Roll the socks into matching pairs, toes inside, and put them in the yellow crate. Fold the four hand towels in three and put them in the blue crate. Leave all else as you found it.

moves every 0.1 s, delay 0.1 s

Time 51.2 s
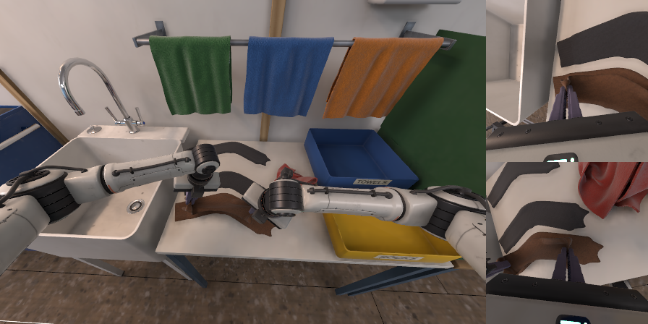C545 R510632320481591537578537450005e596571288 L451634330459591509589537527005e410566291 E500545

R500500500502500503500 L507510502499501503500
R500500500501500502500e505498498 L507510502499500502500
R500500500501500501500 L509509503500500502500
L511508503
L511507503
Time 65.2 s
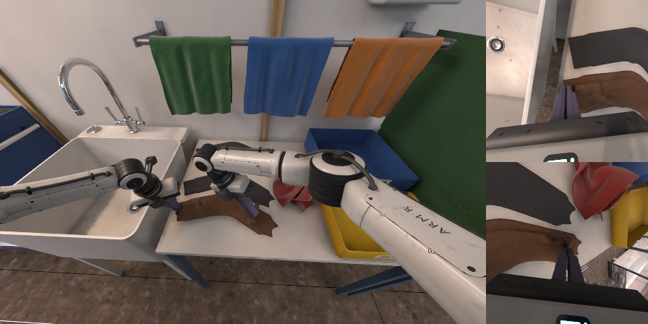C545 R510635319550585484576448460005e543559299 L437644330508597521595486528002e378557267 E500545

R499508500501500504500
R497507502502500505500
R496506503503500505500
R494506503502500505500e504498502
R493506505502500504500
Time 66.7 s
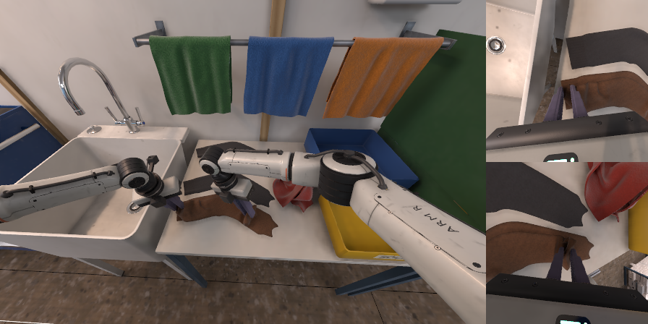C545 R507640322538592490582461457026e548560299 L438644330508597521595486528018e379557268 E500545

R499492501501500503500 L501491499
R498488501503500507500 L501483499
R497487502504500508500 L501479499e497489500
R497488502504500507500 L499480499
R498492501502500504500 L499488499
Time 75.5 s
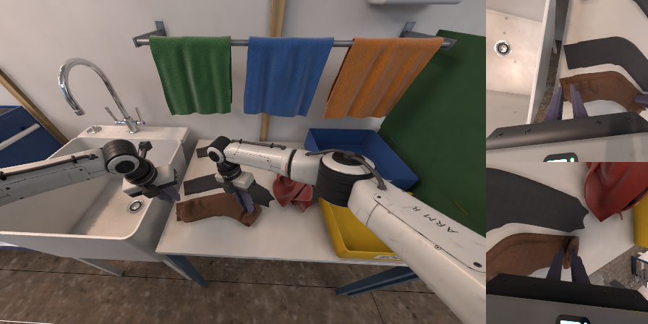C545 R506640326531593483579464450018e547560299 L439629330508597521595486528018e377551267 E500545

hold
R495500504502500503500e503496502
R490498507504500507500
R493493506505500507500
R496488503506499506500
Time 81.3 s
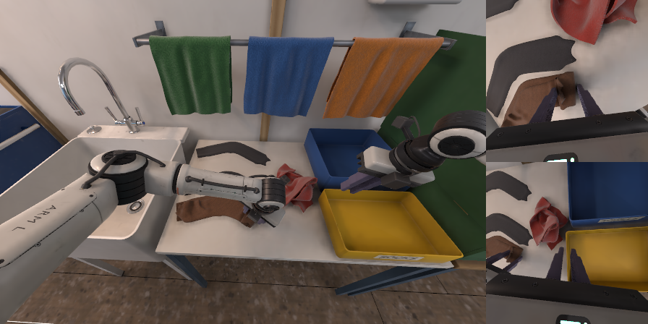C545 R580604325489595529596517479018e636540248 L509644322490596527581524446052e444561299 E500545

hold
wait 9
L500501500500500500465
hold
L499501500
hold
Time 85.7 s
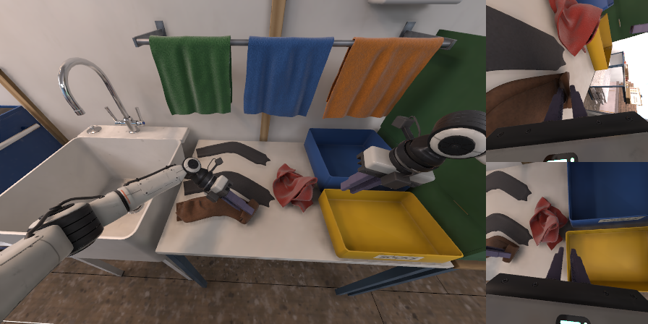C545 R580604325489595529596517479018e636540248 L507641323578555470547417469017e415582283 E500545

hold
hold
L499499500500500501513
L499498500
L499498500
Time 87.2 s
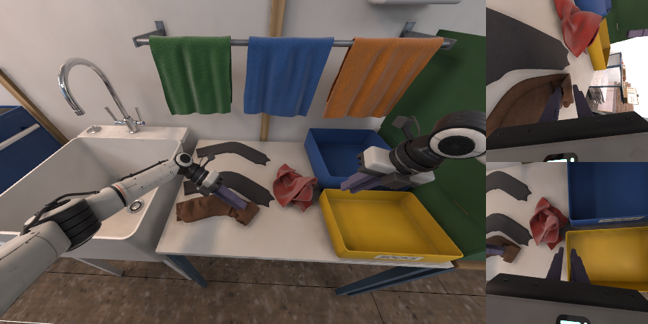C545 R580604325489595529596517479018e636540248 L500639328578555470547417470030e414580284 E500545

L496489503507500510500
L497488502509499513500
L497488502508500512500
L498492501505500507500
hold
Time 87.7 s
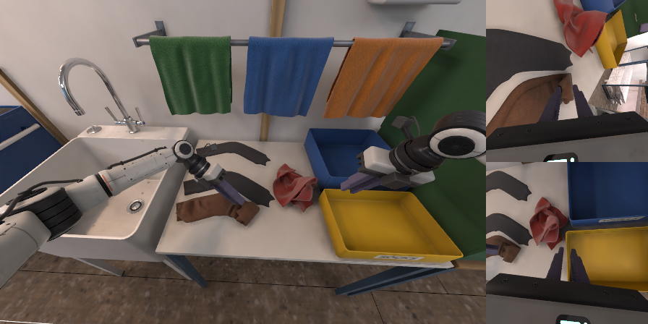C545 R580604325489595529596517479018e636541248 L497633330566572478561432459030e408573286 E500545

L500500500
hold
L501500500500500501512
L504499497503501507500
L506498495507502512500
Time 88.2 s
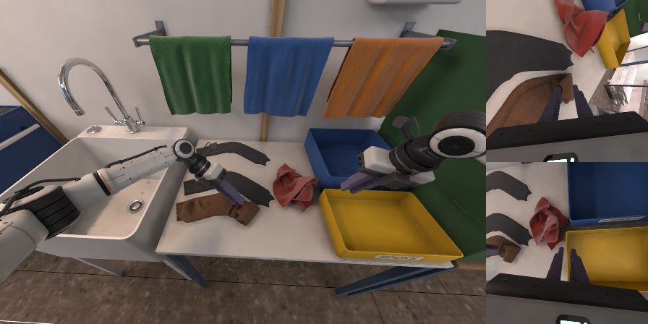C545 R580604325489595529596517479018e636540248 L497633330563574479563434459030e407572286 E500545

L507498494509501514500e503482510
L506498494509501514500e506481511
L506497495509502514500
L506498495508501514500
L507498494508501514500
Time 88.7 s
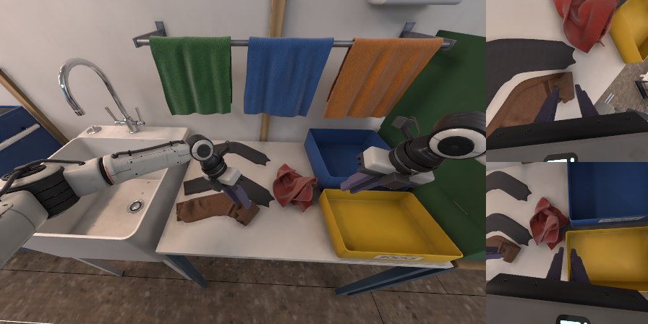C545 R580604325489595529596517479018e636541248 L501632327540591491576461448042e410563292 E500545

L507498494509502514500
L507498495509502514500
L506498495509501514500
L506501495508500512500
L505505496508500511500
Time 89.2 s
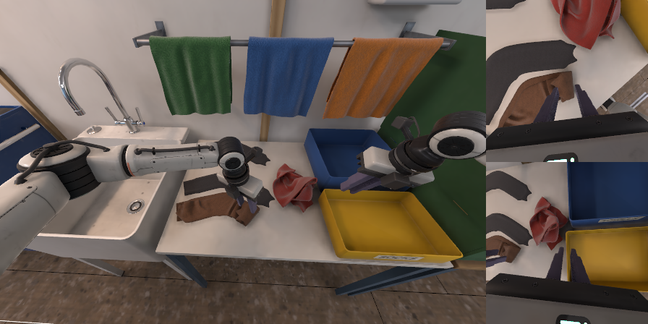C545 R580604325489595529596517479018e636541248 L505631324515599507581492442042e422556298 E500545

L505507496507500510500
L506508496507500510500e528494505
L505508496507500511500e530494504
L505507497507500510500e527501501
L503509498e515505499
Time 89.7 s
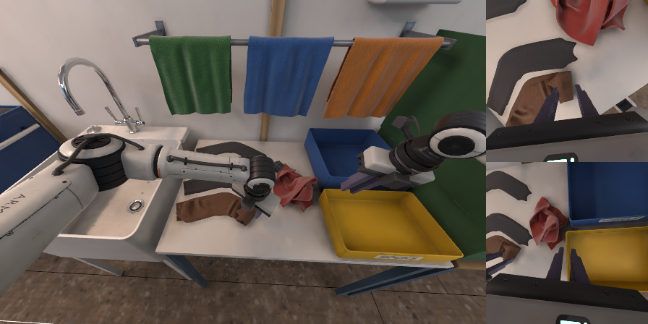C545 R580604325489595529596517479018e636540248 L508635321494598521580517443042e437553301 E500545

L500512499501500502500e505505499
L499513500
L499514500
L500513500
L500512500
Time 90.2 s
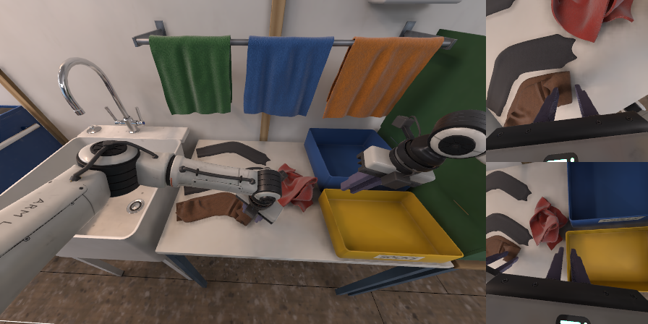C545 R580604325489595529596517479018e636540248 L508641321491597523580521444042e442556301 E500545

L500507501
hold
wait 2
L497500501500500500478
L495500503
L495500504
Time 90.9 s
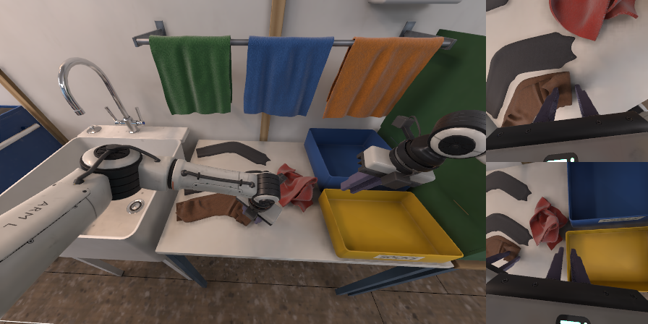C545 R580604325489595529596517479018e636540248 L507644322491597523580521443042e441558300 E500545

L496499503
L497499502
hold
hold
hold
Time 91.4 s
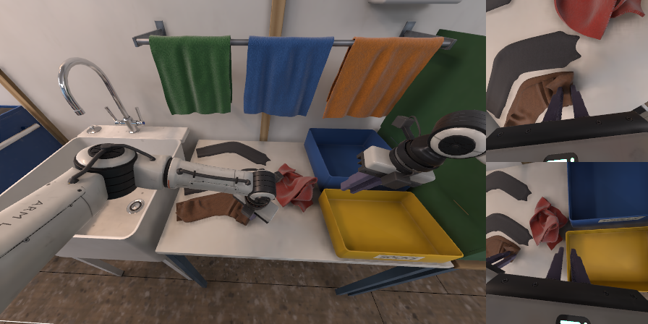C545 R580604325489595529596517479018e636540248 L506643323491597523580521443020e440557300 E500545

L500500500500500500497
hold
L499500501
L499500501500500500497
L499500501
L499501501500500500497
L499501501
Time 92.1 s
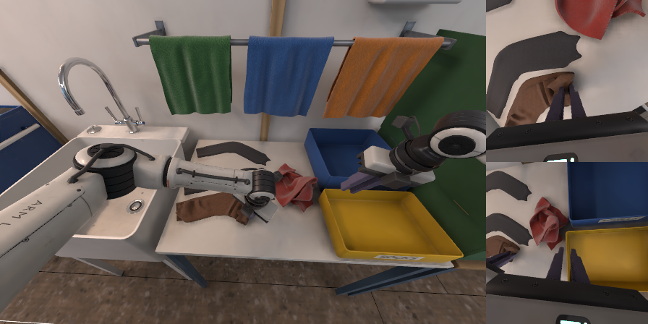C545 R580604325489595529596517479018e636540248 L505643323491597523580521443014e439557300 E500545

L499500501500500500497
hold
L499500500500500500497
hold
hold
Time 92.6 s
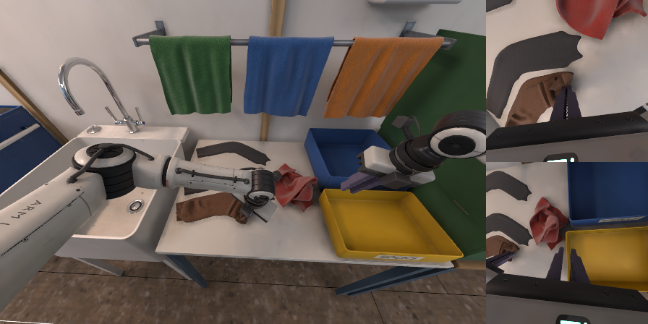C545 R580604325489595529596517479018e636540248 L505643323491597523580521443003e439557300 E500545

hold
hold
L500497501497500495509
L499494501493500490500
L498492501492500488500
L499492501492500489500
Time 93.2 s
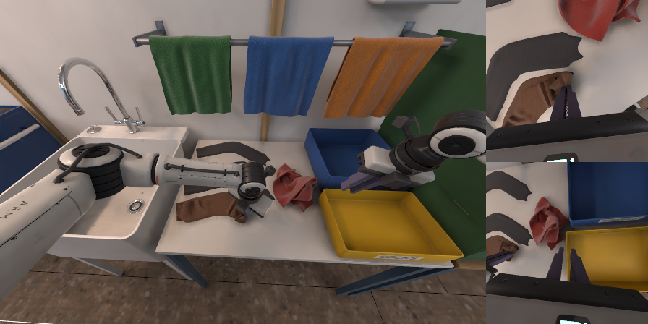C545 R580604325489595529596517479018e636540248 L504642324500599517581509443003e434557300 E500545

L498494502491500489500
L496495503491500488500
L495495503492499487500e475502493
L495495503491499488500
L495495504491499488500
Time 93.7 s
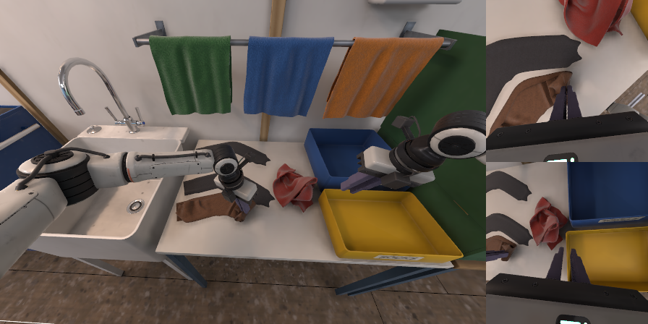C545 R580604325489595529596517479018e636541248 L502638325523597501581482444004e420559297 E500545

L495495504491499488500
L495496504492499487500
L495499504492499487500
L494500505492498488500
L494499505492498488500
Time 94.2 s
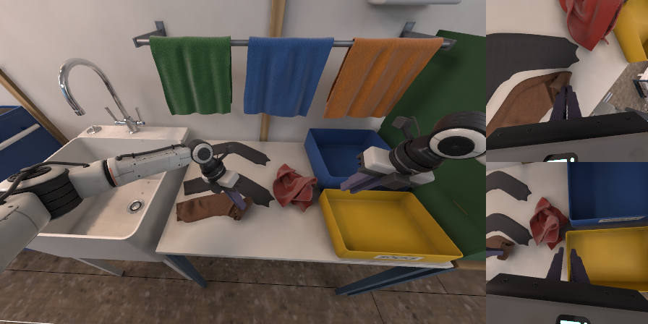C545 R580604325489595529596517479018e636541248 L500636327546588486574454451004e411564292 E500545

L494499504492499487500
L494500504492499488500
L496500503495499493500
hold
hold
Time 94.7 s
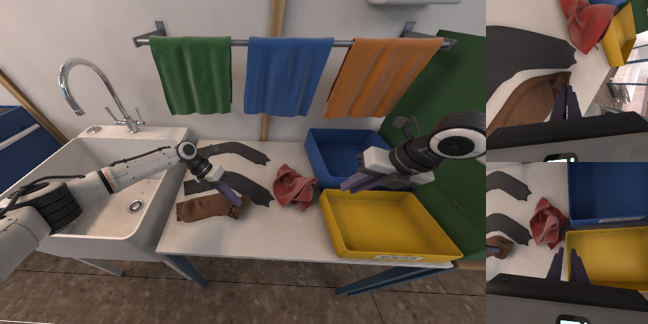C545 R580604325489595529596517479018e636541248 L497636329562575477564435459004e408571288 E500545

hold
L496501502497499495500
L492503505494498490500
L491504507493497489500
L492503506493498489500
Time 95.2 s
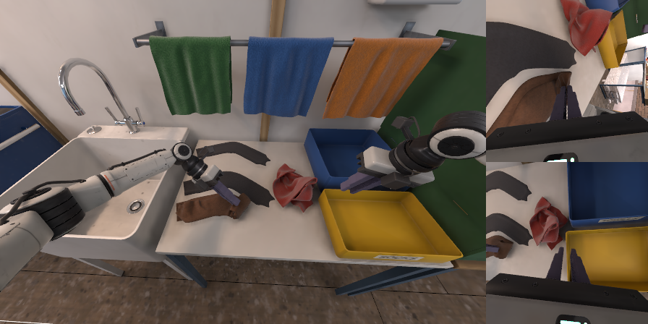C545 R580604325489595529596517479018e636541248 L494637331569568475558427464004e409573286 E500545

L492504505495498492500
L492506504497497495500
L491506504498496497500
L492507503498496497500
L495504502
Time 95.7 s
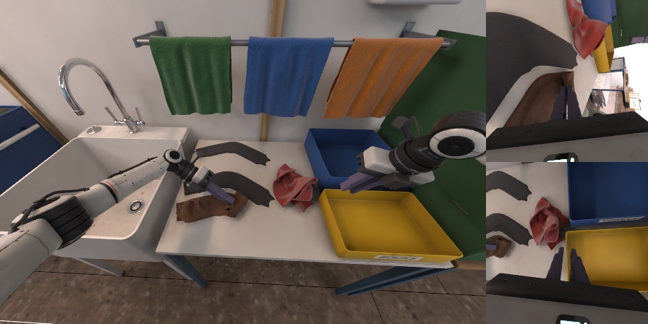C545 R580604325489595529596517479018e636541248 L490640333578557474550418473004e411578285 E500545

hold
L500500500500500500500
hold
L500500500500500500512
hold
L500499500
hold
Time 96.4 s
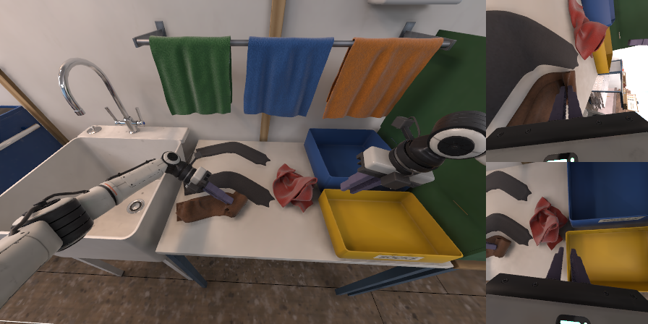C545 R580604325489595529596517479018e636541248 L489640334579555475549417474016e411579284 E500545

L499499501
L496497502
L493494503
L491493503
L491493503
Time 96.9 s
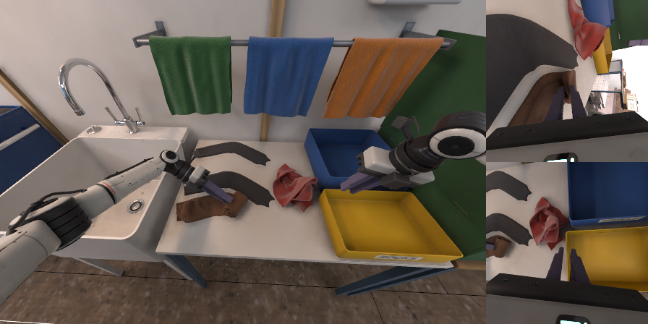C545 R580604325489595529596517479018e636541248 L487639334579555475550417474016e410578284 E500545

L492494503
L492494503500500501500
L494491502503498506500e483488498
L496488501506496512500
L497487500506495514500
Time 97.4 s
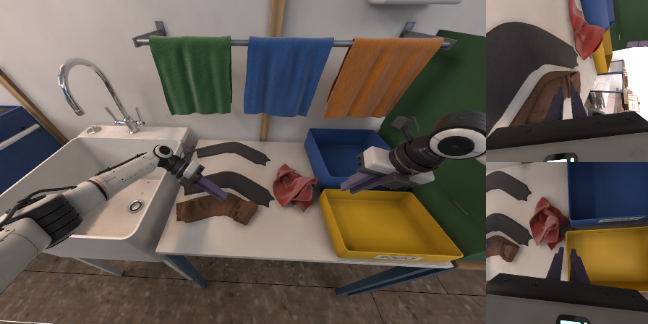C545 R580604325489595529596517479018e636540248 L483635336577559477553420473016e405575284 E500545

L497488500506495513500
L498493500504497508500
L500497500501499502500
hold
hold
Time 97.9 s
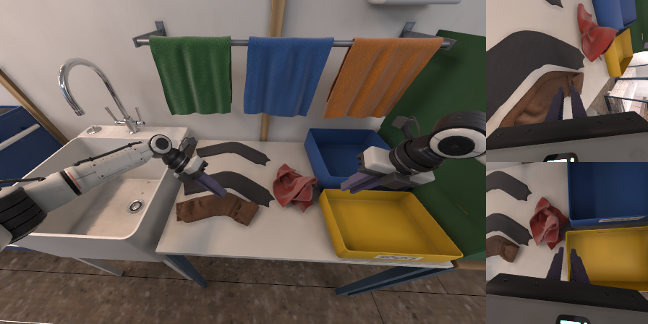C545 R580604325489595529596517479018e636541248 L482630336566574488569433471016e397567282 E500545

L509500495503502505532
L517500491506504512500
L519499490506505514500
L518499490506506514500
L518499489507506514500
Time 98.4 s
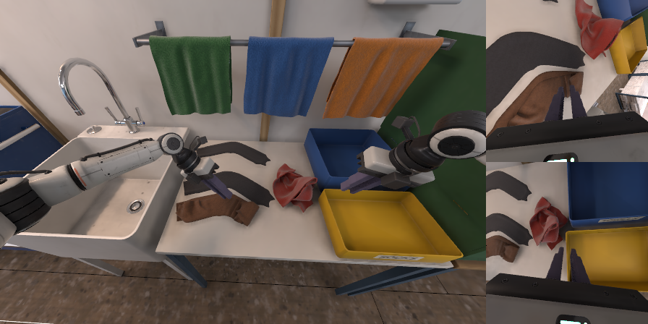C545 R580604325489595529596517479018e636541248 L488630333555583490576446464019e400564286 E500545

L519499489507505513500e520484517
L519499489506505513500
L518500490506505514500
L516504491507503514500
L513507492508501514500
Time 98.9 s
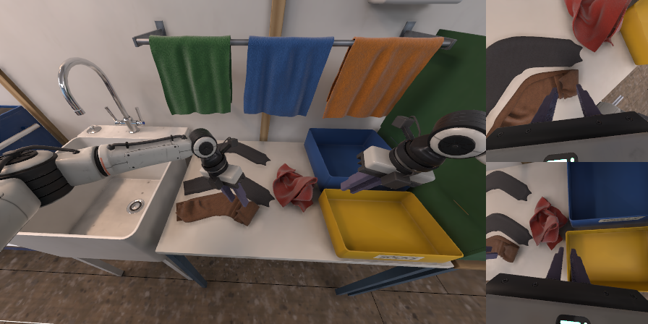C545 R580604325489595529596517479018e636540248 L498629327530595496582472451048e412556295 E500545

L512509492508500514500
L512510492508500514500
L512509492508500515500
L512509493507500514500
L507509496505500508500
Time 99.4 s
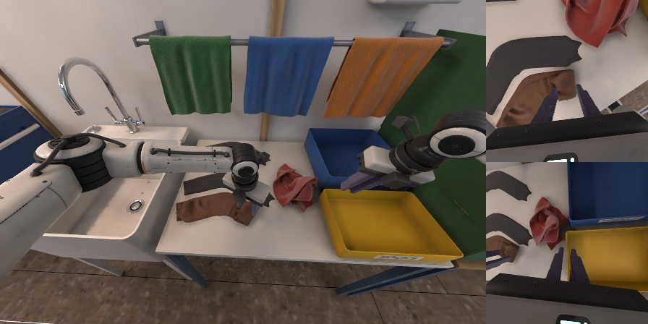C545 R580604325489595529596517479018e636540248 L505634323502599511585504448048e431553301 E500545

L502510499
L499511500
L500511500
L500511500
L500511500
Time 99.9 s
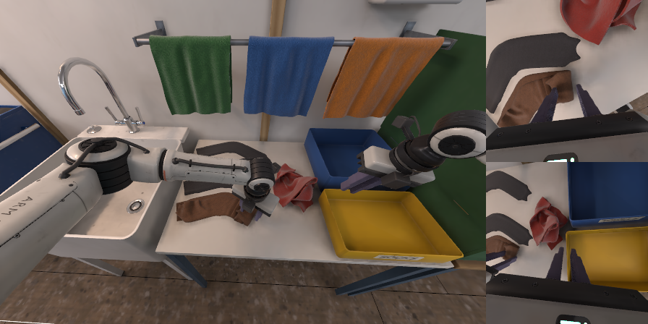C545 R580604325489595529596517479018e636540248 L507640322495599515585512449048e438555301 E500545

L500511500
L500511500
hold
L500502500
hold
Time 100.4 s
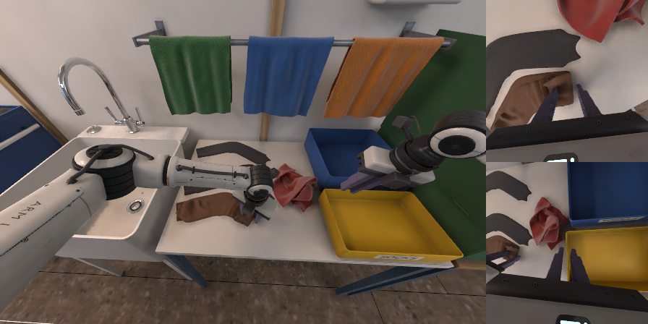C545 R580604325489595529596517479018e636540248 L507645322495599515585512448048e439558300 E500545

hold
L498501501501500502484e503496501
L496501502502500504500
L496501503503500504500
L496501502502500504500
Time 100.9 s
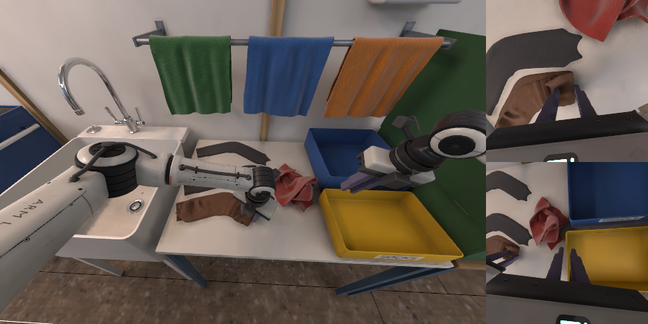C545 R580604325489595529596517479018e636540248 L506645323491598518584517449032e440557300 E500545

L498501501501500503500
hold
L499501500
hold
L499501500500500500490
L498501501501500502490
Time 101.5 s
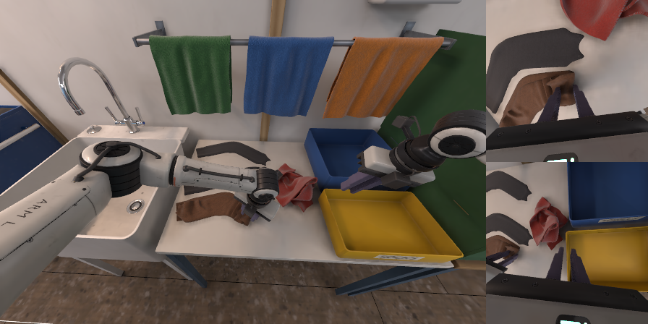C545 R580604325489595529596517479018e636540248 L505645323488597520583521449032e442556301 E500545

L496501502503500504490
L496500502504500505493
L497501502503500505500
hold
L499501500500500501500
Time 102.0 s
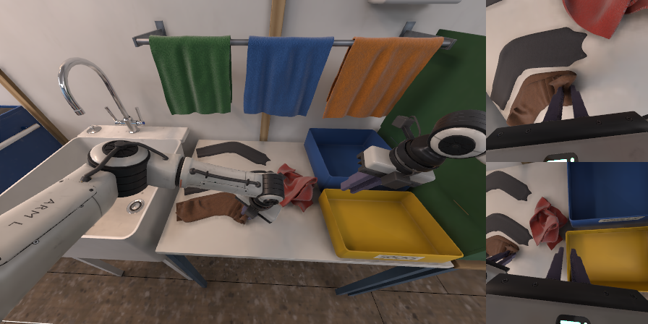C545 R580604325489595529596517479018e636540248 L504644324481595524582529450019e446556301 E500545

hold
hold
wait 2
L499501501501500502497
L499501501502500504496
L498500501503500504509
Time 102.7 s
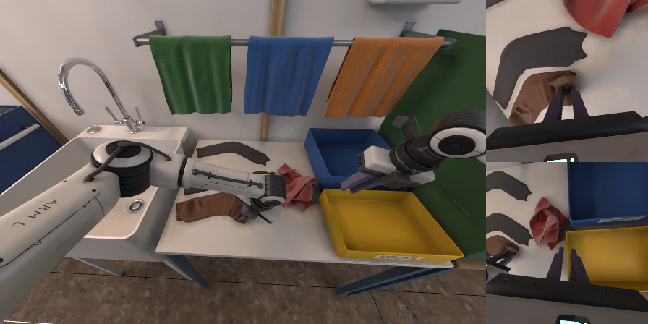C545 R580604325489595529596517479018e636540248 L504644324478594525581532450019e447556300 E500545

L498501501503500504500
L499501501502500504497
L499501500502500504500
L498501501503500504500
L499502501503500504497
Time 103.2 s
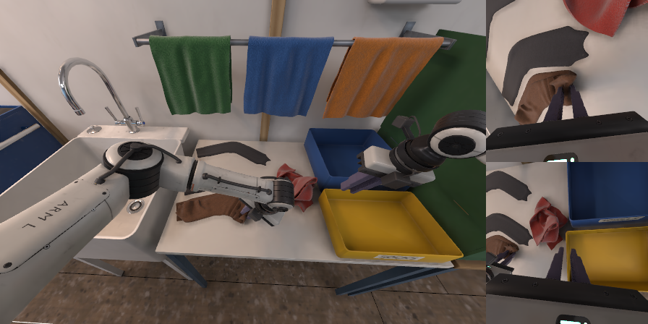C545 R580604325489595529596517479018e636540248 L503644324471591530578541452018e452556300 E500545

L498502501502500504497
L499501501502500503497
hold
hold
L499501500500500500497
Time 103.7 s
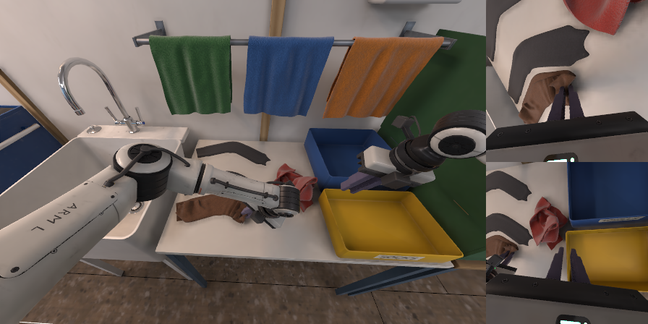C545 R580604325489595529596517479018e636540248 L503644324466588533576547454009e456556299 E500545

hold
L500500500
hold
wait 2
L499498501497500495500
L498494502493500489500
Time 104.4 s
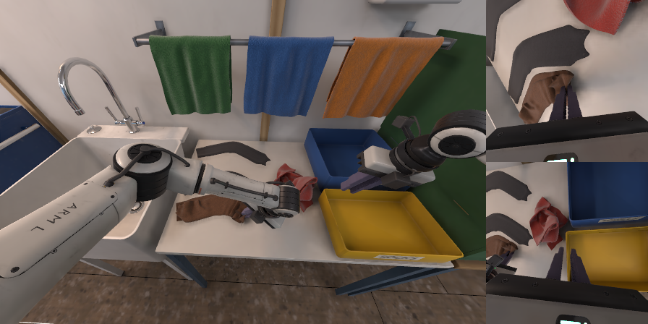C545 R580604325489595529596517479018e636540248 L503644324466588533576547454005e456556299 E500545

L497492502492500487500
L497493501492500487500e467492504
L498493501492500488500e469493502
L498492502492500487500
L497493503491500486500
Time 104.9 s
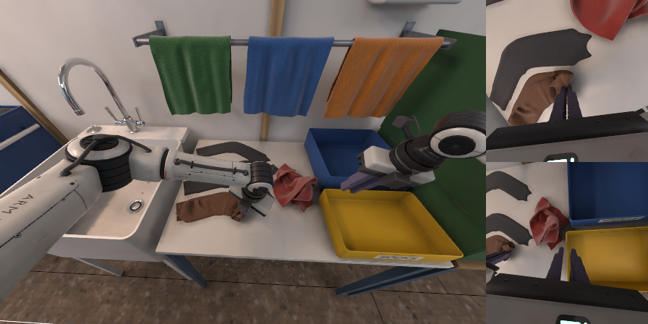C545 R580604325489595529596518479018e636540248 L501640325490598519584519449005e439553301 E500545

L495495503491500486500
L495495502491500486500
L495495502491500486500
L495495503491500485500
L495495503490500485500
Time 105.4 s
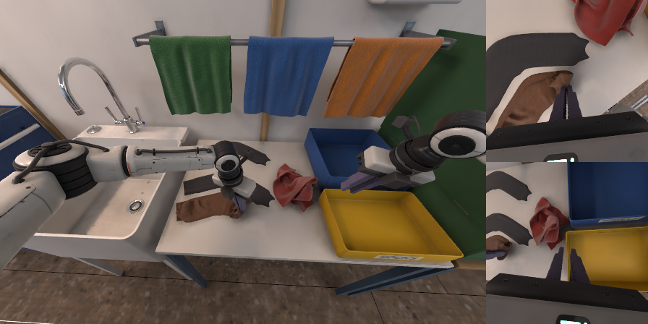C545 R580604325489595529596518479018e636540248 L499637327517599502584486448005e421555298 E500545

L495497504491499486500
L495500504492499487500
L494501504492499487500
L493500504492498486500
L493500504492498486500
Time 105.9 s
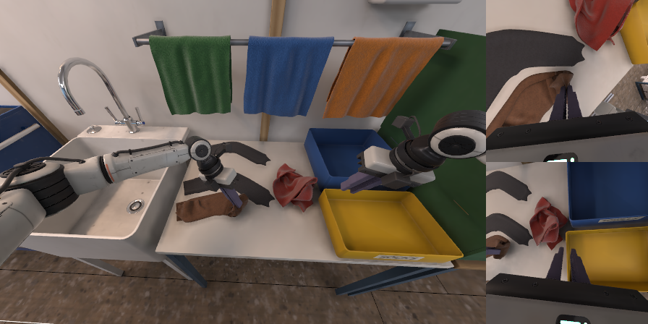C545 R580604325489595529596518479018e636540248 L496636329543589487577456454005e410562292 E500545

L493501504493498487500
L493503505495498491500
L492506505497498495500
L492507505497498496500
L492506505498498496500
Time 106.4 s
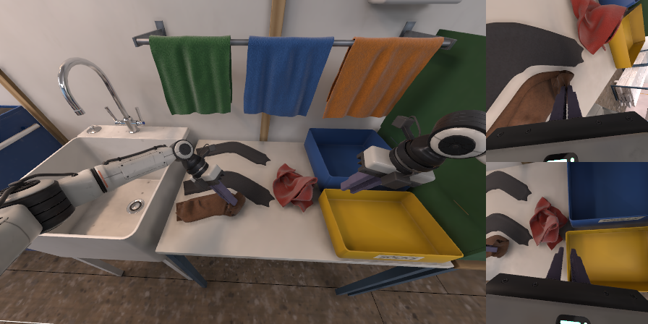C545 R580604325489595529596517479018e636540248 L492637331559579480569439462005e406569287 E500545

L495504503
hold
hold
hold
L497501501497499496500
L494502503495499492500
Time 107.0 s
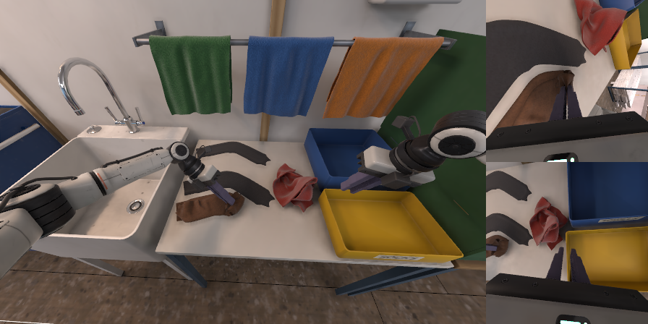C545 R580604325489595529596517479018e636540248 L490639332562575480567435465005e406570286 E500545

L493503503495499490500
L493503503495499490500
L492503503497498493500
L492502503498498497500
L491502503499498498500e497498499
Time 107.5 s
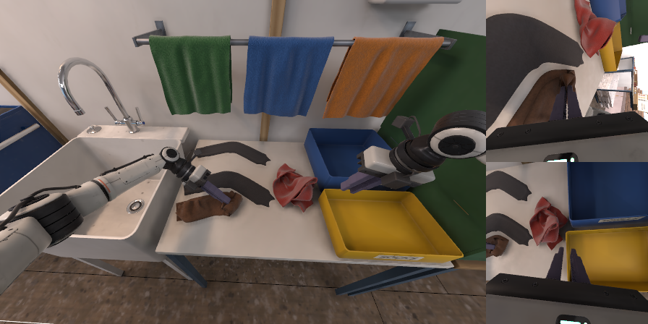C545 R580604325489595529596517479018e636540248 L485640334574563476557422472005e407575284 E500545

L493501503499498498500
L495501502
L498500501500499500500
L500500500
hold
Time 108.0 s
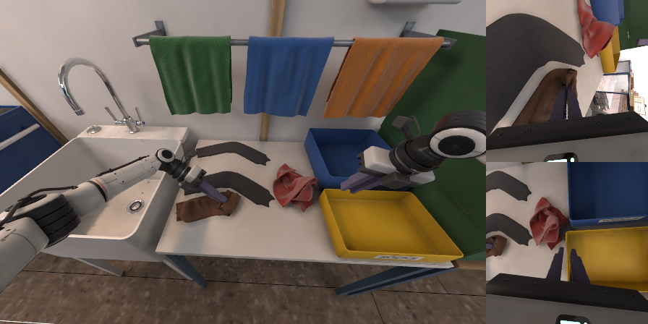C545 R580604325489595529596517479018e636540248 L483641335576561477556421475005e406575284 E500545

hold
R480506499500502504500
R459512497500503509500e496501514
R451514497500503511500
R452513497501503511500
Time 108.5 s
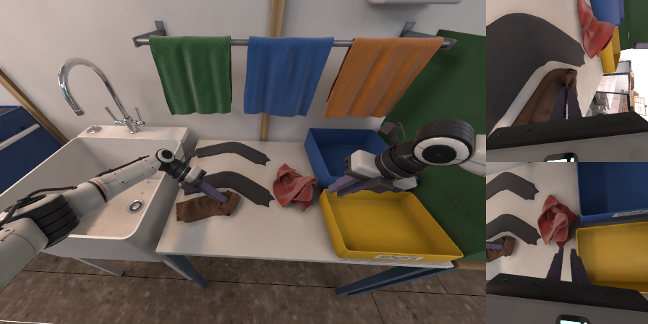C545 R568608324482594529594526476018e635541251 L483641335576561477556421475005e406575284 E500545

R453514496501503510500
R453514497501504511500
R452514497500504511500
R453514497500503511500
R458517501501502510500
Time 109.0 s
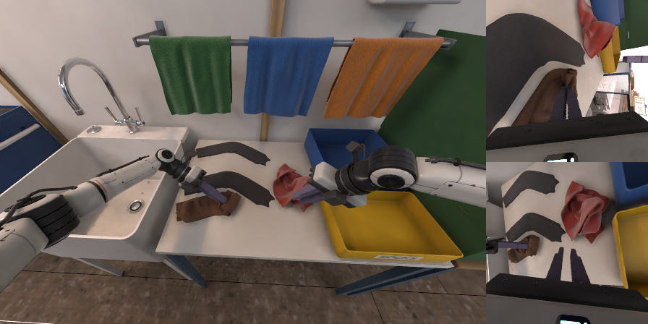C545 R542616322466588532585544470018e630547262 L483641335576561477556421475005e406575284 E500545

R464519504501502509500
R466520505501502508500e486517516
R466521505502502508500e485518515
R466521506502502508500
R466521506502501508500
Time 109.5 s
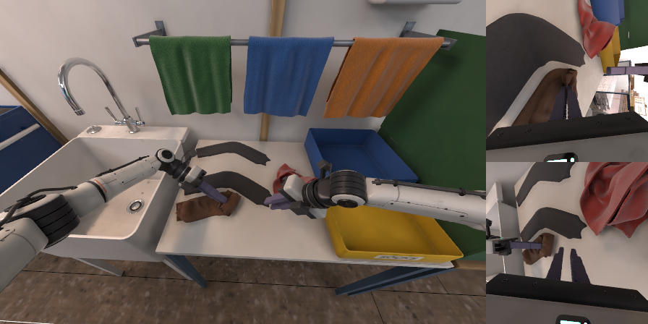C545 R521627324453581535575558467018e622557271 L483641335576561477556421475005e406575284 E500545

R466520506502501509500
R468519506501502508500
R477516506
R485513506501501501500
R489511506501500501500
